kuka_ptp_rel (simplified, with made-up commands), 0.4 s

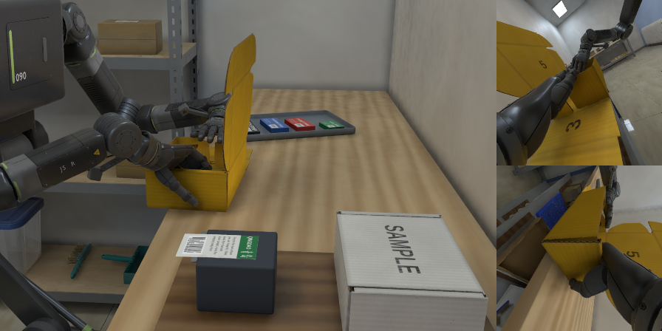R joints 37 39 -47 112 57 -50 -59, 481 -68 850, 65 11 -76, -11 99 5, 27, tips 18 27 124, 21 68 125, 4 68 125, -13 69 121, -27 71 109. L joints 13 30 0 94 102 -81 -67, 413 184 835, 5 -62 -78, -24 75 -61, 28, tips 48 -106 74, 27 -144 97, 4 -153 102, -18 -145 97, -40 -125 83. Torso joints 271. Base. Camera 889 -1154 1302, -25 91 -32, 96 27 1

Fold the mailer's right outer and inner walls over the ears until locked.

R: PTP_REL {A1 5.68, A2 -0.08, A3 1.16, A4 1.89, A5 4.83, A6 -7.69, A7 4.24}
R: GRIP(27.9)
L: PTP_REL {A1 -0.15, A2 0.04, A3 0.12, A4 0.11, A5 0.08, A6 -0.02, A7 -0.06}
L: GRIP(29.1)
L: SET_thumb({thumb_x 6.0, thumb_y 1.1, thumb_z 0.1})
L: SET_little({little_x -1.3, little_y 1.1, little_z 1.3})
